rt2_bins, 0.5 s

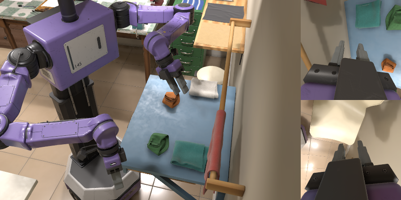R 578 -269 998, 31 -14 -94, 83 -45 34, 35. L 519 137 1098, 54 7 -84, -83 -12 -55, 35. Base. Camera 1024 -545 1865, -51 51 -70, 73 68 -3

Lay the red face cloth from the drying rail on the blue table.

0 162 160 160 111 97 195 160 152 103 133 129 124 153 161 128 128 128
